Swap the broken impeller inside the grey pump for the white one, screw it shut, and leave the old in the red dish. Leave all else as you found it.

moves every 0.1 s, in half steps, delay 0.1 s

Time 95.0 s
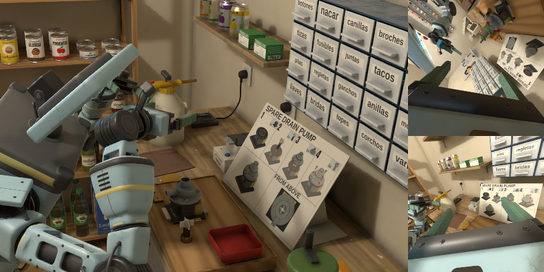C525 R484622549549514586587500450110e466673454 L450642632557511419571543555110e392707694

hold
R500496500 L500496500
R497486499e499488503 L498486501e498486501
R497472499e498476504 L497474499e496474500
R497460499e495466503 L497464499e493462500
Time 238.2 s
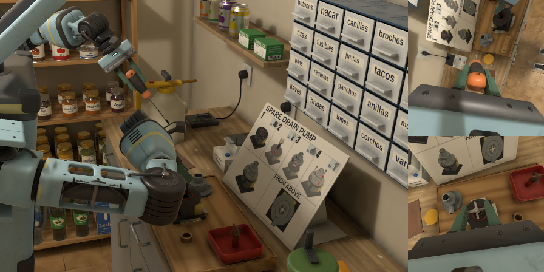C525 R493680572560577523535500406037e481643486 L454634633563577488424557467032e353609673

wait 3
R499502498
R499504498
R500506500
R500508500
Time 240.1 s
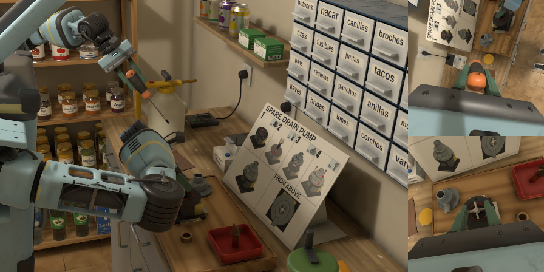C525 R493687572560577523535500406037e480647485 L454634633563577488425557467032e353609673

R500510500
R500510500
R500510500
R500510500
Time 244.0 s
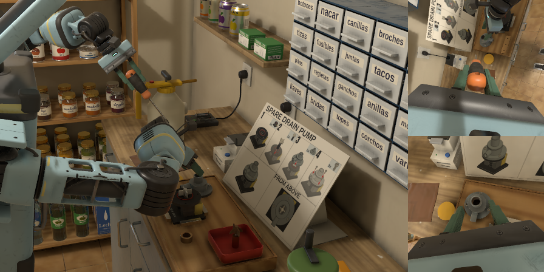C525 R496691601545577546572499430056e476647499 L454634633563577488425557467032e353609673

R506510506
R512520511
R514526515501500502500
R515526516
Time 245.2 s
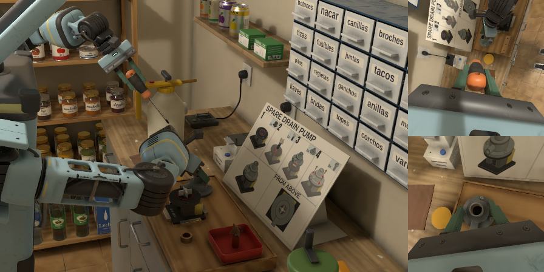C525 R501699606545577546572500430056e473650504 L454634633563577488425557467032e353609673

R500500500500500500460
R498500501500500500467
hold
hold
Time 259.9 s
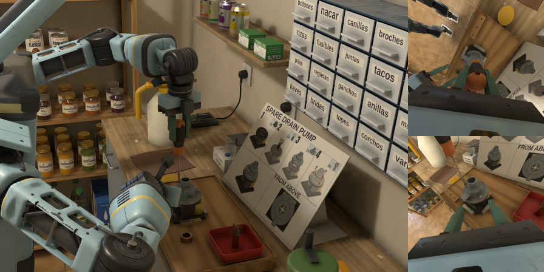C525 R484683551528553580594500467056e469646430 L488654582500600499572500570032e429605631

L498502497503388501500
L498502497501386502500
L501502497501384502500
L501502497501382502500
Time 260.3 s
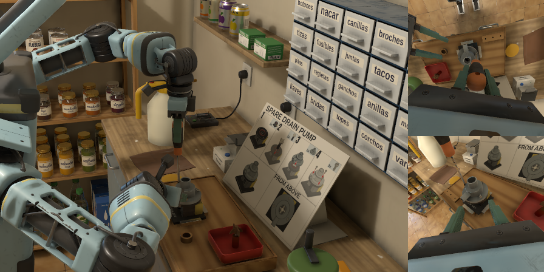C525 R484683551528553580594500467056e469647430 L487653581500600499494501600032e428601630

L502502496503382501500
L502502496503382501500e497478488
L503502498503380501500
L505498497502380499500
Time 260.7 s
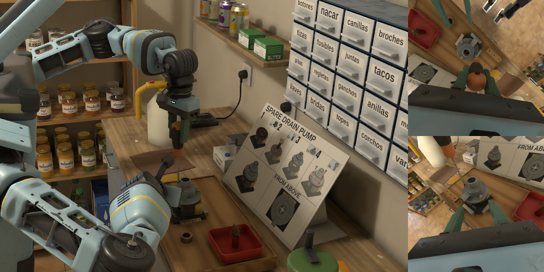C525 R484683551528553580594500467056e469646430 L488654580500600500418500557032e428598628

L503500498500382500500
L504502500500408500500
L502508499500456500500
L500512500
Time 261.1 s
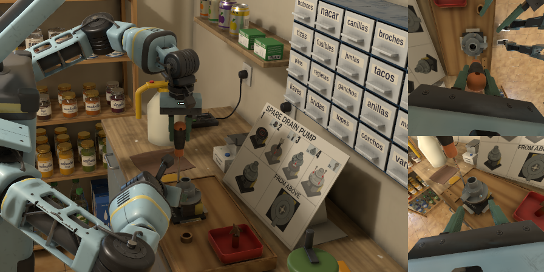C525 R484683551528553580594500467056e469646430 L488654580500600500401500487032e428594626

hold
hold
hold
hold
L498510501498550501500
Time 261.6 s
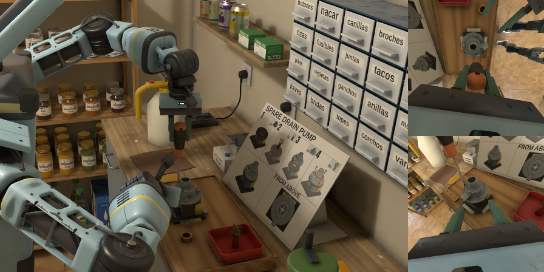C525 R484683551528553580594500467056e469646430 L488654580500600500401500485032e428594626

L496510500497600499500
L497508502497620499500
L497508502497620499500
L498508504497620499500e502516511
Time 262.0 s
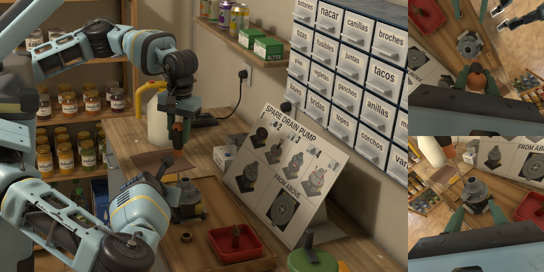C525 R484683551528553580594500467056e469646430 L487654580500600500415500552032e428597628

L499508503499620498500
L500508504499622498500
L500508504497622499500
L503508505497618499500
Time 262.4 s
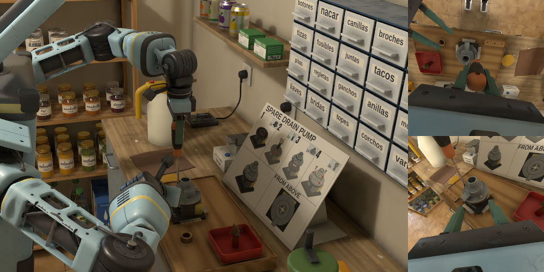C525 R484683551528553580594500467056e469647430 L487654581500600501488499599032e429600629

L503508505497616499500
L505508504497616499500
L504508502497614499500
L506508501496614498500e500512504
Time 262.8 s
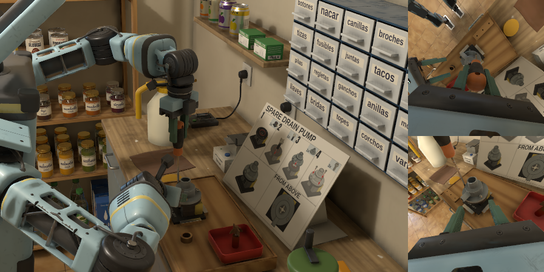C525 R484683551528553580594500467056e469646430 L487654582499600501567500574032e429604630

L506508501496616498500
L504508500497616499500
L506508498497616499500
L505508497497616499500
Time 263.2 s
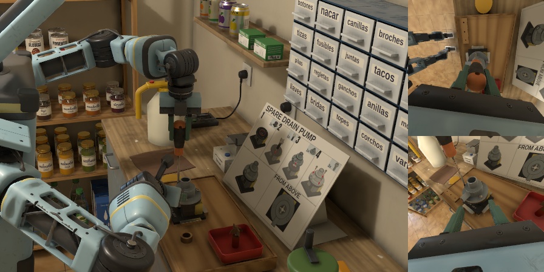C525 R484683551528553580594500467056e469646430 L488654582500600501600500498032e430606630

L505508497497616499500
L504508495497616499500
L504508495497618499500
L502508496497620499500e501508502
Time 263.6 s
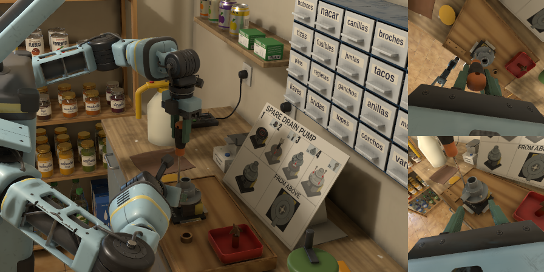C525 R484683551528553580594500467056e469646430 L489655582500600501564501423032e431608630

L502508496497622499500
L502508496497594499500
L501508497497546499500
hold
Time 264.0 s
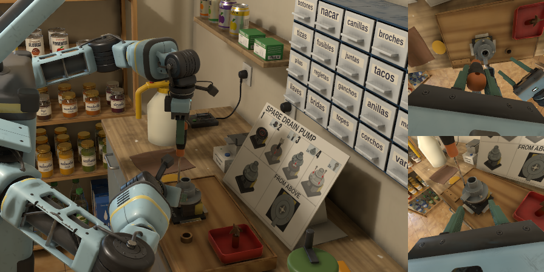C525 R484683551528553580594500467056e469646430 L489655581500600501495501400032e431610629

L502508499498504501500
hold
hold
L500502500
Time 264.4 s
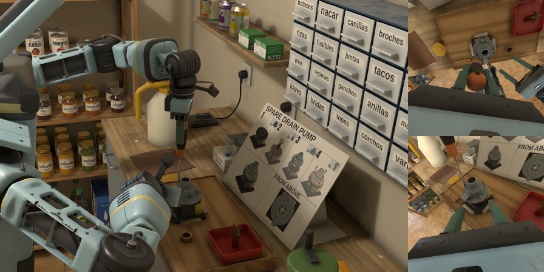C525 R484683551528553580594500467056e469646430 L489655581500600501493501400032e431610629

L500496500499492498500
L500494500499452498500
L499496503500408500500
L499500506500386500500
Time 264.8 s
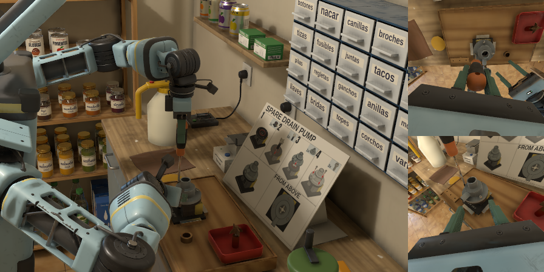C525 R484683551528553580594500467056e469646430 L489654581500600500518500402032e431609629

L499500506500382500500
L498500504500384500500
L497500502500386500500e497484502
L497500502500386500500
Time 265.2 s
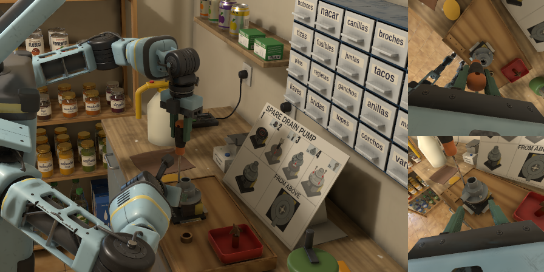C525 R484683551528553580594500467056e469646430 L489654582500600500587500451032e430608630

L496500500500388500500
L497500499500388500500
L497500499501388502500
L496500498501386502500
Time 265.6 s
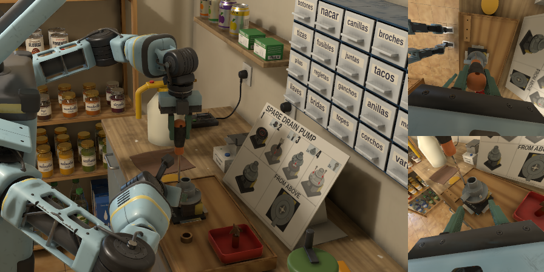C525 R484683551528553580594500467056e469646430 L488654582500600500594500534032e429605631

L498500497500388500500
L498500497500388500500e496482498
L496500498501388502500
L497500495503386501500
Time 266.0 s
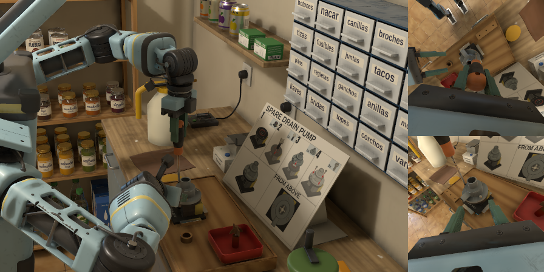C525 R484683551528553580594500467056e469646430 L487654582500600500536500593032e429602631

L498500494502384499500
L501500494502382499500
L502500496500382500500
L503500498501382502500
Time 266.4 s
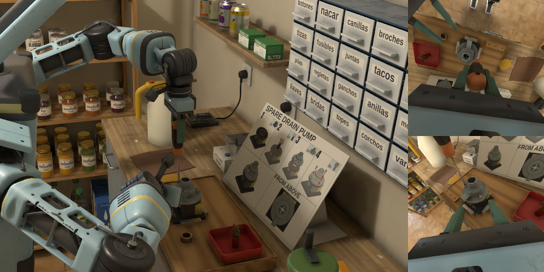C525 R484683551528553580594500467056e469646430 L487653580501600500461500592032e428599629

L503500498501380502500e497478488
L503500498500382500500
L503498498502382499500
L504504500503408501500
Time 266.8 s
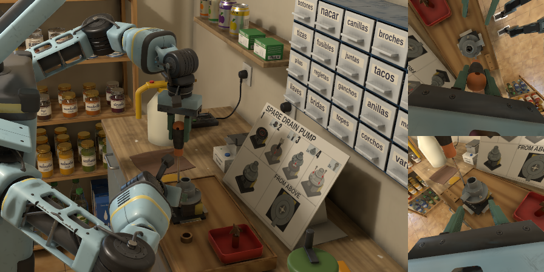C525 R484683551528553580594500467056e469646430 L488653580500600500401500516032e428595627

L503510501500456500500
L500510500
L500510500
hold
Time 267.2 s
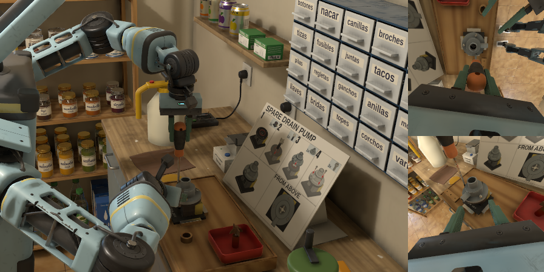C525 R484683551528553580594500467056e469646430 L488654580500600500401500485032e428593626

hold
L500510500500552500500
L496510500498602501500
L497508502497618499500
L496506505497620499500
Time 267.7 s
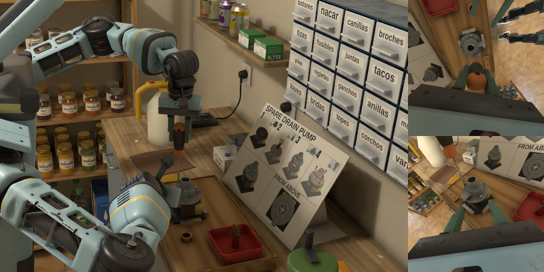C525 R484683551528553580594500467056e469647430 L488654580500600501402499521032e428595626

L498506504497622499500
L498506504499622498500
L500508504499622498500e501514509
L500508504497620499500e500514507
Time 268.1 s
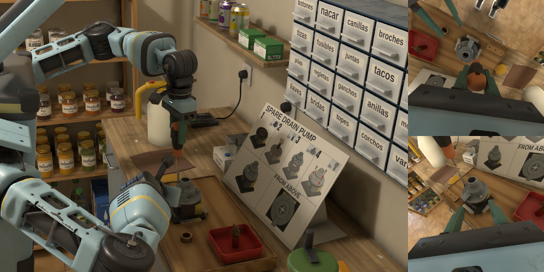C525 R484683551528553580594500467056e469646430 L487654580500600500456500590032e428599629

L503508505497618499500
L503508505497616499500
L505508504497616499500
L504508502499616498500
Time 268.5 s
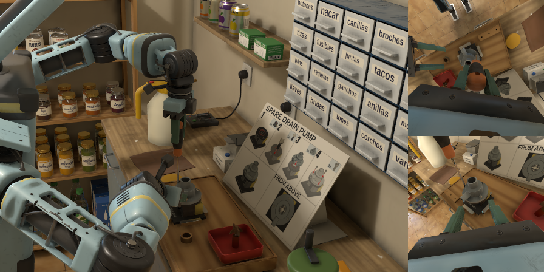C525 R484683551528553580594500467056e469646430 L487654581499600500540500592032e429602630

L506508501499616498500
L506508501497616499500
L506508501497614499500
L504508500496614498500e500510504
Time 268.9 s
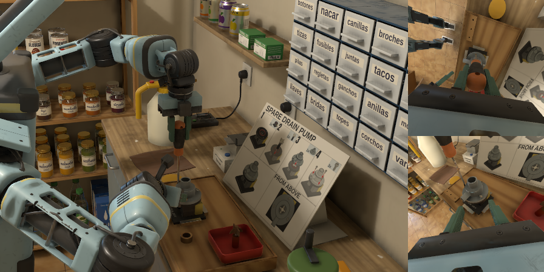C525 R484683551528553580594500467056e469646430 L488655582499600501596501529032e430606630

L506508498497616499500e502508503
L505508497497616499500e503512501
L504508495497616499500
L504508495497618499500
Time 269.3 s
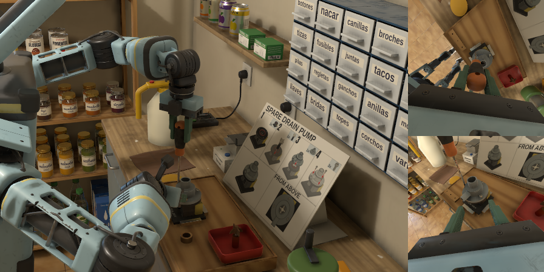C525 R484683551528553580594500467056e469647430 L489655582499600501585501447032e430607630

L502508496497620499500
L501508494497622499500
L500508496497594499500
L501508497497546499500
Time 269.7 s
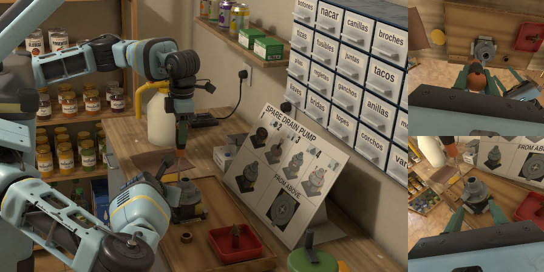C525 R484683551528553580594500467056e469646430 L489655581500600501513501401032e431609629

L502508499498514501500
hold
hold
L500500500
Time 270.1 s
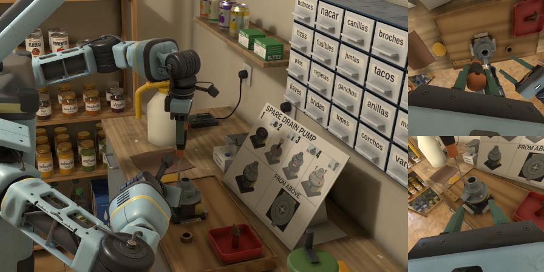C525 R484683551528553580594500467056e469646430 L489655581500600501493501400032e431610629

L500496500497494499500
L498494501499452498500
L498494501500406500500
L499498503500386500500
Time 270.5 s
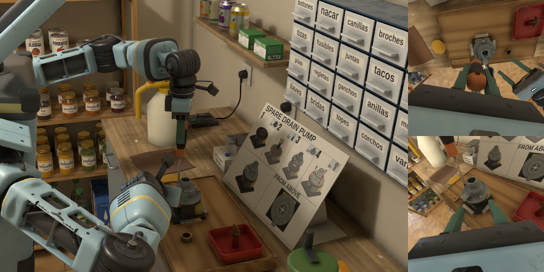C525 R484683551528553580594500467056e469646430 L489654581500600500508500400032e431610630

L500500504500382500500e495486503
L498500504500384500500
L498500504500386500500
L497502502500388500500
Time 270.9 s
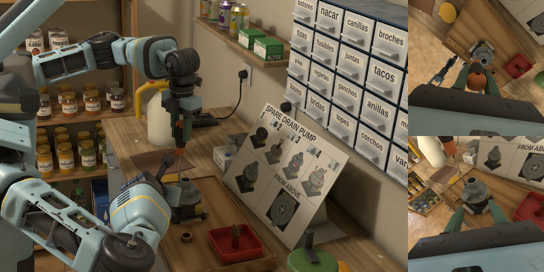C525 R484683551528553580594500467056e469646430 L489654582500600500582500442032e430607630

L496500500501386502500
L497500499501386502500
L497500499500388500500
L496500498500388500500e496482500
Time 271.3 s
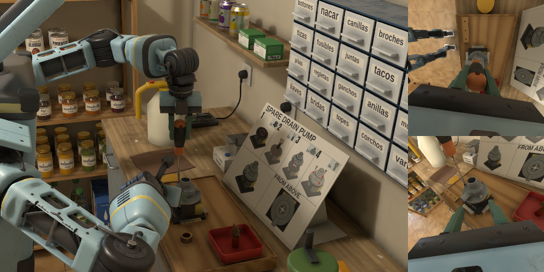C525 R484683551528553580594500467056e469646430 L488654582500600500597500524032e429605630

L496500498500388500500
L498500497503388501500
L498500497503388501500
L500500496500386500500
